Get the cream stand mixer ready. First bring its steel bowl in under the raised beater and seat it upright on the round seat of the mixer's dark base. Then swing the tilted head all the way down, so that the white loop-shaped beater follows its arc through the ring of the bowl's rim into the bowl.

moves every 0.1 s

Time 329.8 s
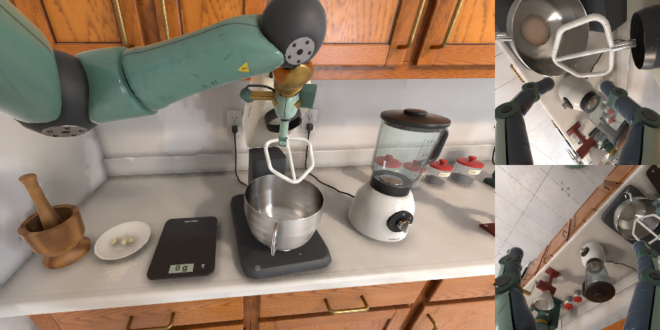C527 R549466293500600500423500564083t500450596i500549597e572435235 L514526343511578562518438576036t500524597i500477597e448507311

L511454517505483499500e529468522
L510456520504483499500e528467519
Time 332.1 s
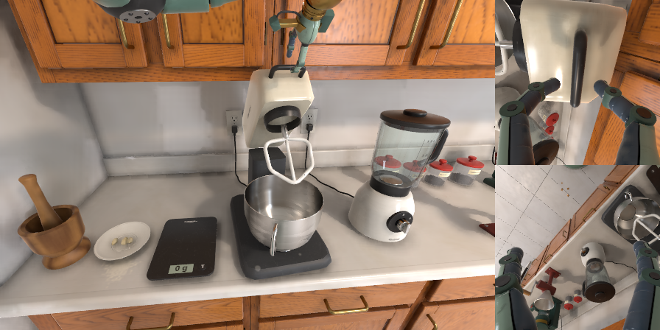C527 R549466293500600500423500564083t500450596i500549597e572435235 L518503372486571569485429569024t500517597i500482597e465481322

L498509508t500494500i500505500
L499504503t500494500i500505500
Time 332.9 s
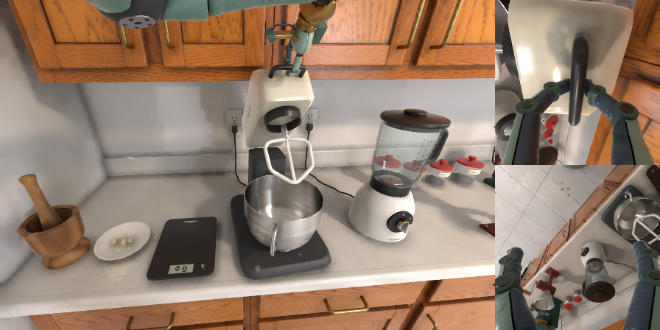C527 R549466293500600500423500564083t500450596i500549597e572434235 L518506375486571569485429569004t500507597i500493597e465482321

Li500506500
Lt500491496i500510495
Lt500483492i500518488
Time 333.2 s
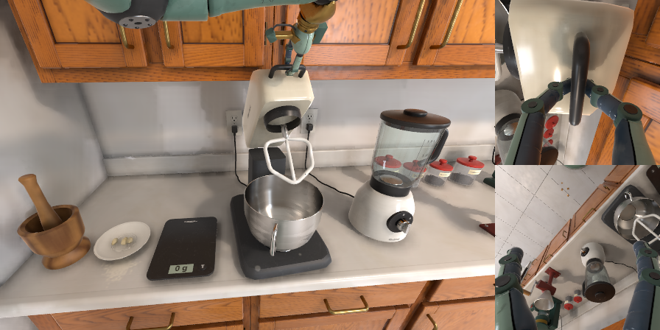C527 R549466293500600500423500564083t500450596i500549597e572434235 L518506375486571569485429569001t500507596i500495598e465482321

Lt500479488i500524481
L500497496
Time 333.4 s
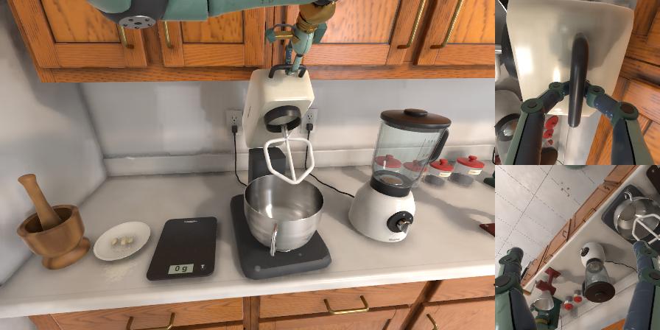C528 R549466293500600500423500564083t500450596i500549597e572434234 L518506375486571569485429569000t500504596i500497596e465482321

Li500523483
L501496494t500485491
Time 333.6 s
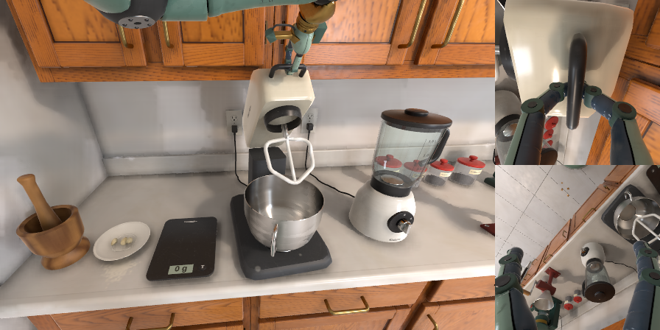C528 R549466292500600499423500564083t500450596i500549597e572434233 L517506375486571569485429569000t500502595i500497595e465482320

hold
hold
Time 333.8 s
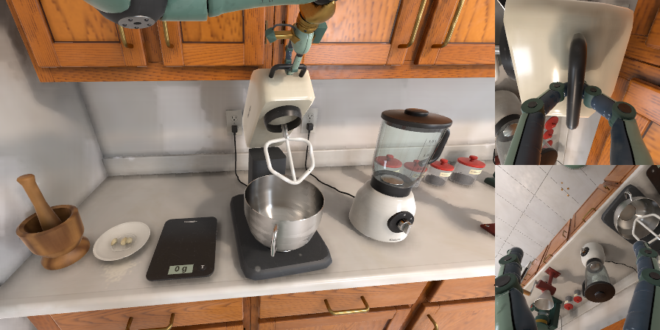C528 R549466292500600500423500564083t500450596i500549597e572434233 L517506375486571569485429569000t500502595i500497595e465482320

L502501487501501500500
L504506480
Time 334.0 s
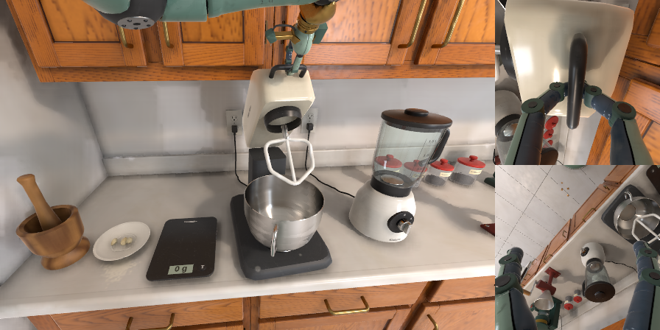C528 R549466292500600500423500564083t500450596i500549597e573434233 L518507373486570570486429569000t500502595i500497595e464482320

L505512472502500500500
L507518466503500501500
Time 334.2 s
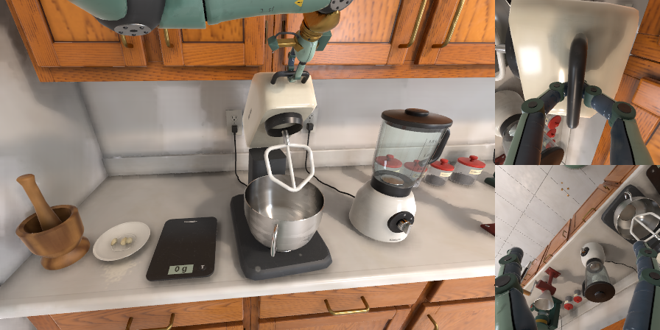C528 R549466292500600500423500564083t500450596i500549597e573434233 L519510369486569571486428568000t500502595i500497596e464484320

L508523464504500501500e504509498
L508525464504500500500e505504499
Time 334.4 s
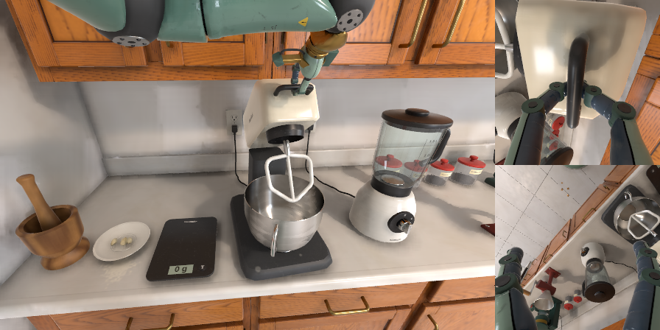C528 R549466292500600500423500564083t500450596i500549597e573434232 L520516362485567572486426566000t500502595i500497596e464486319

L507528466503500500500e509500500
L507530468503501501500e512503499
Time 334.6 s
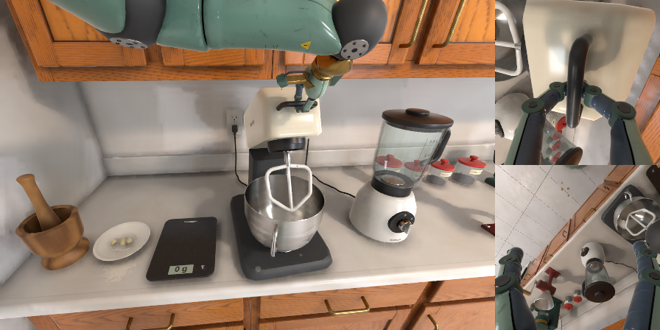C528 R549466292500600500423500564083t500450596i500549597e573434232 L521523356484565574486424564000t500503596i500497596e465486319

L507532470503501501500e515505498
L507533472504500500500t500484490i500523482e518506497
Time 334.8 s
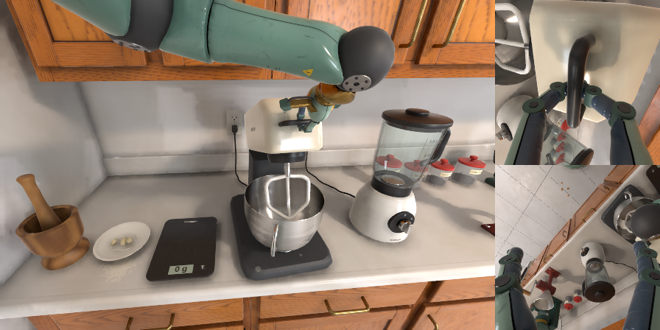C528 R549466292500600500423500564083t500450596i500549597e573434232 L522531352484563576487422562000t500503596i500498596e468488319

L506534474504500500500e519505497
L506535476503501500500e522506496
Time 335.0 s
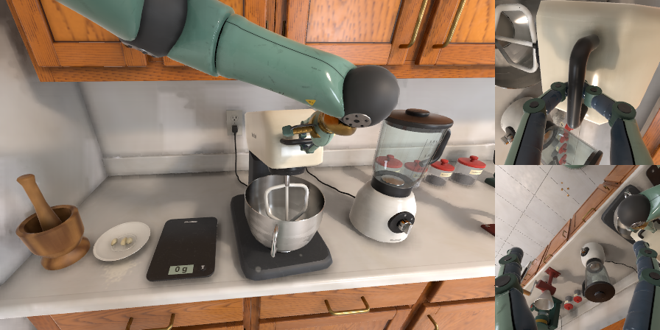C528 R549466292500600500423500564083t500450596i500549597e573434232 L523539348484561578487420559000t500503596i500498596e472489318

L505532480502501500500e522506495
L504526483502501500500e518508494
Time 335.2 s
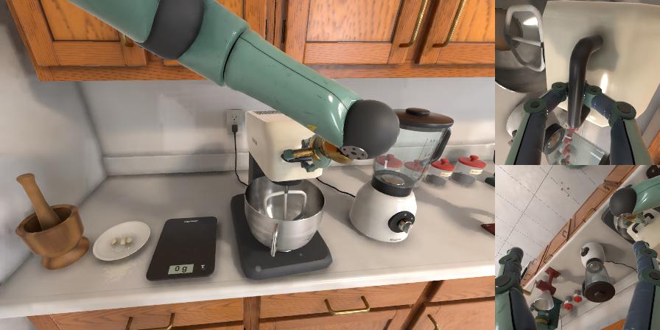C528 R549465292500600500423500564083t500450596i500549597e573434232 L523546345484559579488419558000t500503596i500499596e476490317

L504519486
L504513488501500500500t500483489i500521483
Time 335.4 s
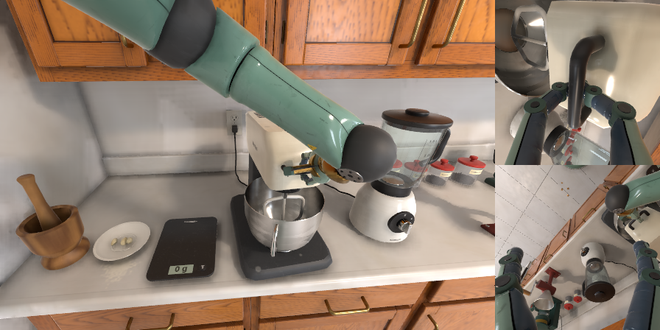C528 R549466292500600500423500564083t500450596i500549597e573434232 L524551344484558580488418557000t500503596i500499596e478492316

L503508489
L503506490
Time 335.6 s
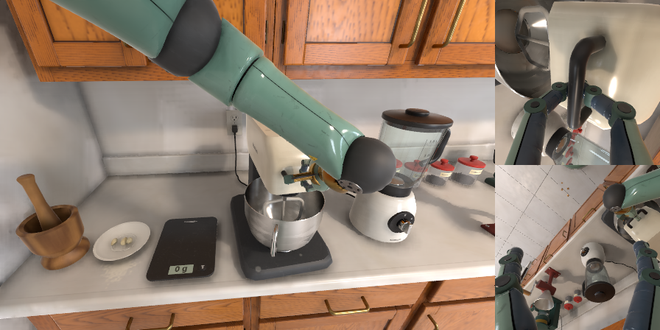C528 R549466292500600500423500564083t500450596i500549597e573434232 L524554343483557580488418556000t500503596i500499596e479494315

hold
hold
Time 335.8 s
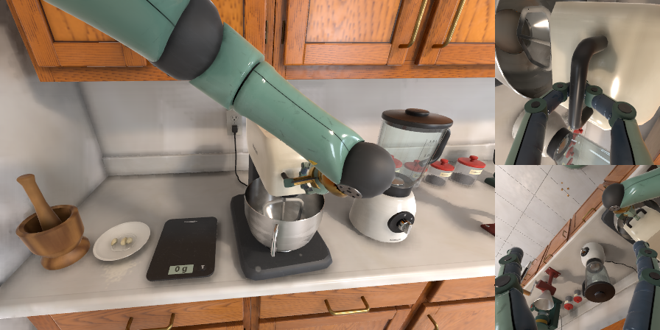C528 R549466292500600500423500564083t500450596i500549597e573434232 L524555343483557580488418556000t500504596i500499596e480495315

L503499492
hold
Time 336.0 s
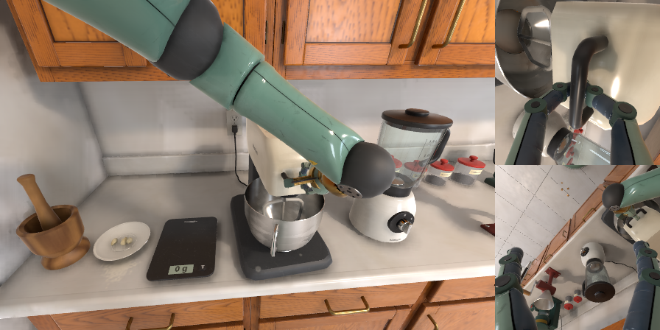C528 R549466292500600500423500564083t500450596i500549597e573434233 L524555343483557580488418556000t500504596i500499596e480495315

Lt500484491i500517488
L502497493t500494497i500506496
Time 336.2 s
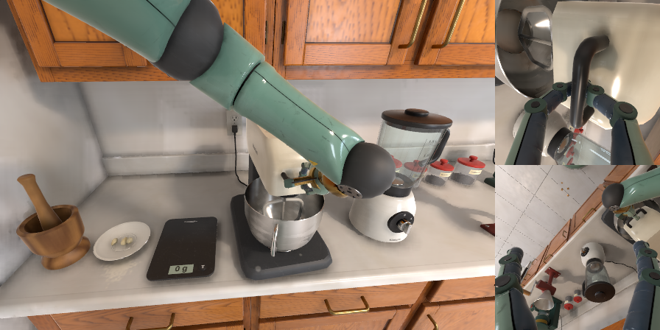C528 R549466292500600500423500564083t500450596i500549597e573434233 L524555343483557580488418556000t500506597i500499596e480495315

L502496493t500500499i500499500
L502495493t500502500i500497500
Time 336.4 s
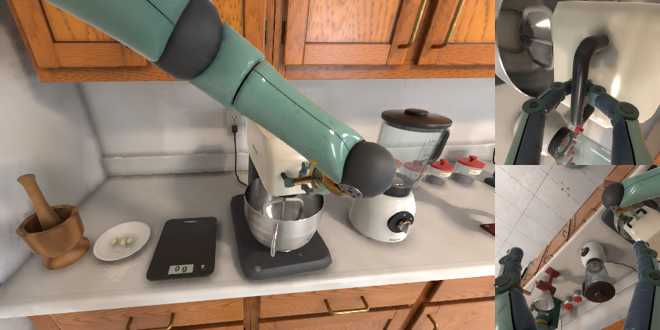C528 R549466292500600500423500564083t500450596i500549597e573434233 L524555343484557580488418556001t500508597i500496597e479495316

L502494494t500503499i500497499
L502493493t500514498i500485498
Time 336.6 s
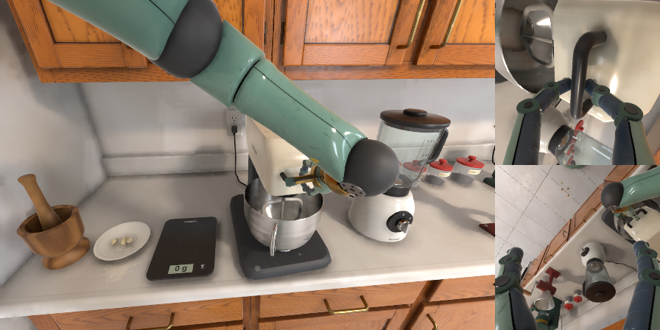C527 R549466292500600500423500564083t500450596i500549597e572434234 L524554342484557580488418556009t500511597i500491598e479494317

L501492490t500528497i500471497
L502488484t500527498i500469497e508490501
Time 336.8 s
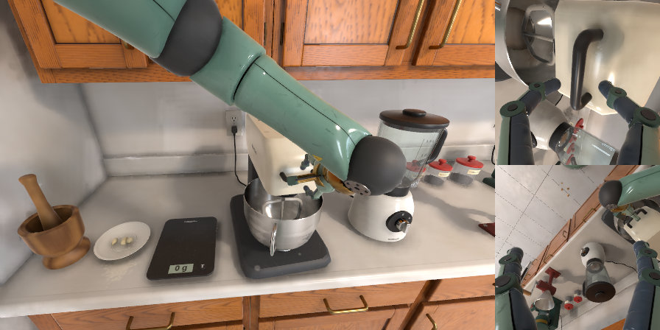C527 R549466293500600500423500564083t500450596i500549597e572434235 L525552340484558580488418556042t500528596i500476597e479494317

L504482476t500515500i500481500e512486501
L507477468t500503500i500494500e515484500
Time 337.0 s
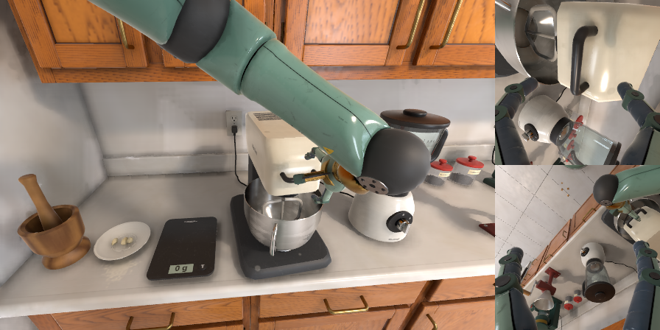C527 R549466293500600500423500564083t500450596i500549597e572435235 L526547334484558580488418556063t500538596i500463596e482490317

L507475464e519483498
L505478469i500502501e516484498
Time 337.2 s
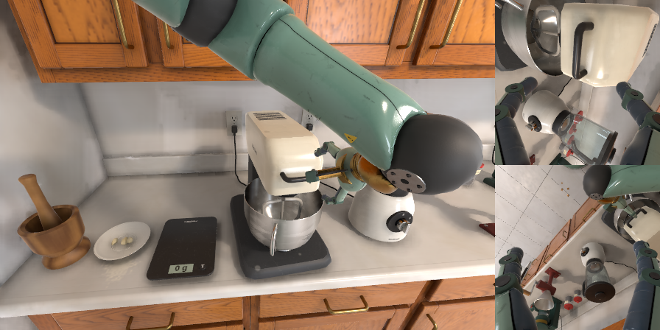C527 R549466293500600500423500564083t500450596i500549597e572435235 L528542327484557580488418556061t500536596i500464596e485486317

L503485478e514488497
L501492489e509491498
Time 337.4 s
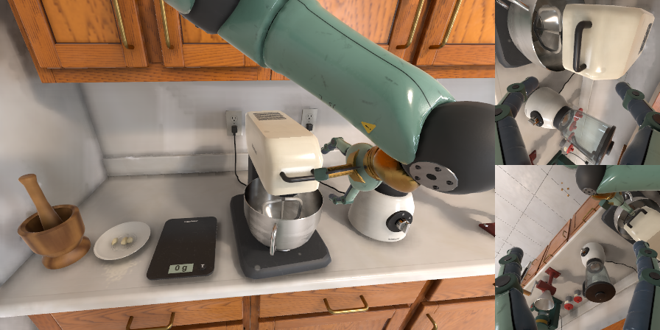C527 R549466293500600500423500564083t500450596i500549597e572434235 L528539323484557580488418556060t500536596i500465597e488484317

Le504496499
hold
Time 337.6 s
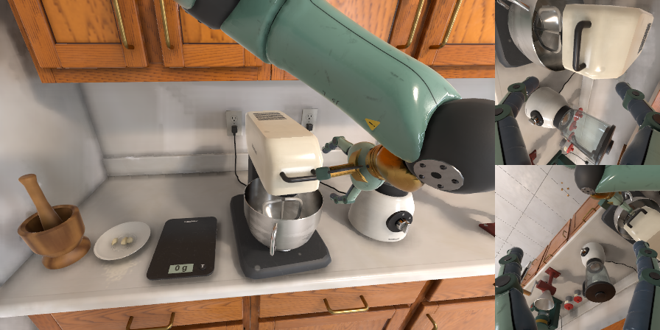C527 R549466293500600500423500564083t500450596i500549597e572434235 L528539323484557580488418556060t500536596i500465597e489482316

hold
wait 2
L499500499
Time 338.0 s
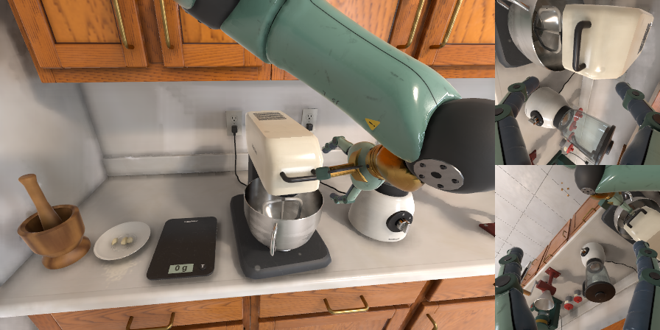C527 R549466293500600500423500564083t500450596i500549597e572434235 L528539323484557580488418556060t500536596i500465597e489482316

hold
hold
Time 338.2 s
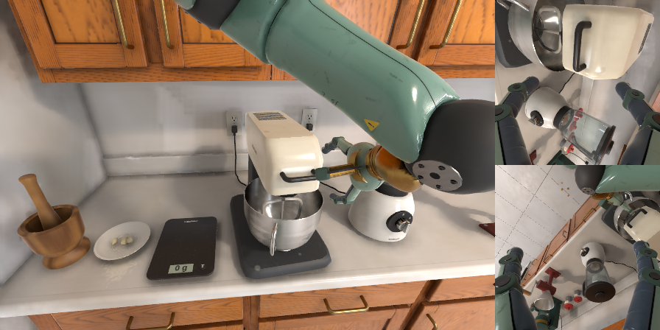C527 R549466293500600500423500564083t500450596i500549597e572434235 L528539323484558580488418556060t500536596i500465597e489483316

hold
hold
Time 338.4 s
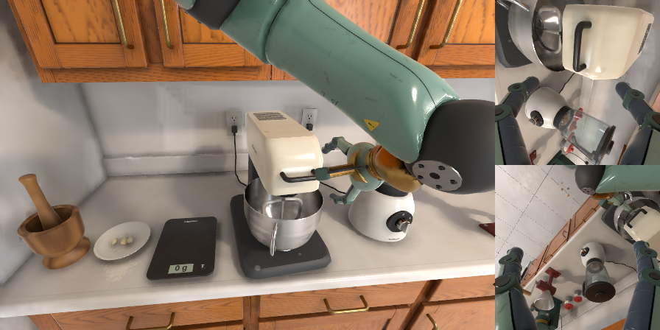C527 R549466293500600500423500564083t500450596i500549597e572434235 L528539323484558580488418556060t500536596i500465597e489483316

hold
hold
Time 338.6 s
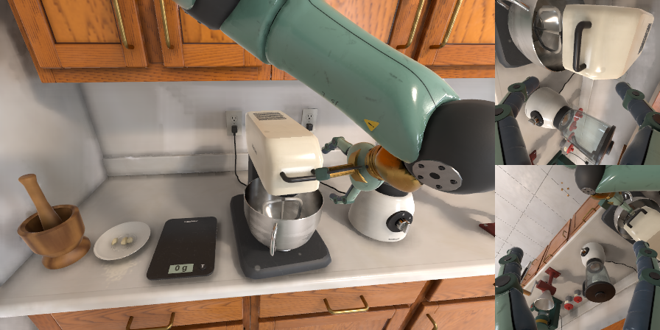C527 R549466293500600500423500564083t500450596i500549597e572434235 L528539323484558580488418556060t500536596i500465597e489483316

hold
hold
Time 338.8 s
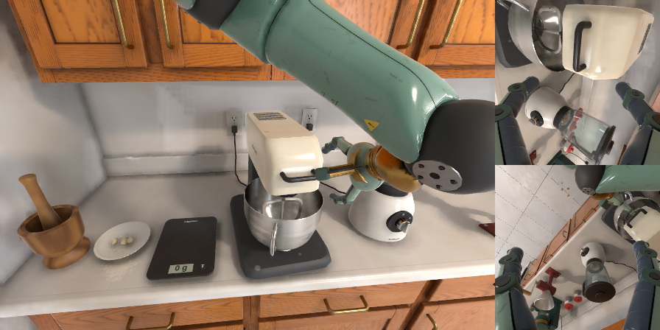C527 R549466293500600500423500564083t500450596i500549597e572434235 L528539323484558580488418556060t500536596i500465597e489483316

done
